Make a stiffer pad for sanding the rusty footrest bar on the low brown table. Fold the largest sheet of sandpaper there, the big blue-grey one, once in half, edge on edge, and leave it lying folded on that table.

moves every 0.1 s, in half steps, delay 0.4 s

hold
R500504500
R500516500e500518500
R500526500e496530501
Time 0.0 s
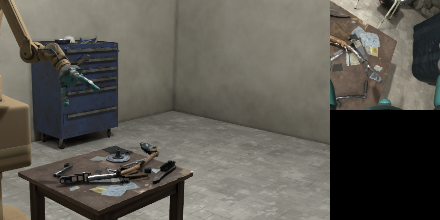C512 R414576675559558444434495425133t500420620i570540620m430540620e322469718

R500526500e496528501
Re500514500
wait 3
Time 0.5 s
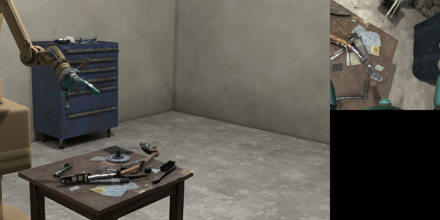C512 R414581675559558444434495425133t500420620i570540620m430540620e322473718

hold
R503508494498494504500t500501500i499499500m501499500
R506516489496486507500t500505500i496498500m504498500
R512526483494478511500t500508500i493496500m507496500
R513532479494472517500t500510500i492495500m508495500
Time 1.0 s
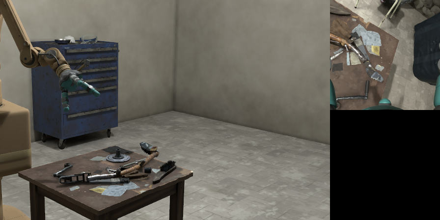C512 R414581675559558444434495425133t500420620i570540620m430540620e322474718

R516536477492468518500t500503501i496498501m504498501
R516536477492468518500t500512502i484491502m516491502
R518536478492468518500t500501499i500500499m500500499
R515536478492468518500t500501498i500500498m500500498
R515536478492468518500t500503500i495497500m505497500
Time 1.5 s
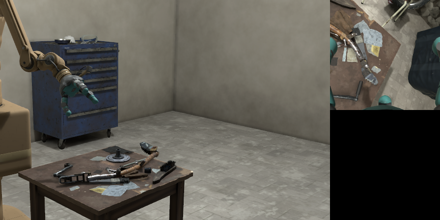C512 R417589670563563454453484413121t500429620i561535620m439535620e329477713

R515534481492470518500t500516501i479488499m521488499
R515534481492470518500t500499500i503501499m497501499
R513536479492468518500
R513536479492468518500
R515536481492468518500t500496499
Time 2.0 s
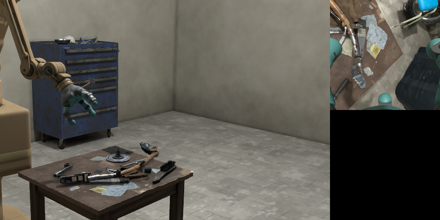C512 R422599664563570468483472406099t500438621i551529621m449529621e338482705

R513536482492468518500
R512534481492470518500
R513534482491470517500
R515536484491468517500
R513536482492468518500
